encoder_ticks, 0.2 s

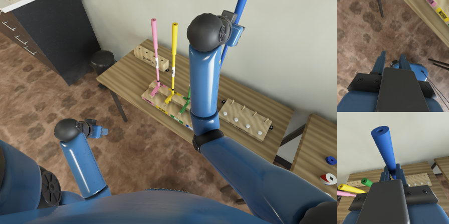R joints -27 40 121 -52 -104 17, 611 -135 563, 79 -45 -42, -50 -87 0, 19. L joints 33 -13 134 13 -99 -28, 378 350 188, 41 0 -91, 0 -100 0, 40. Torso joints 641. Base. Camera 98 8 872, 52 6 -85, 11 -99 0
1740,2499,3426,1461,869,2237,19,2422,1898,3567,2195,917,1726,40,641,0,0,2048

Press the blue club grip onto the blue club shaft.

1740,2459,3432,1468,890,2264,0,2422,1898,3567,2195,917,1726,40,641,0,0,2048
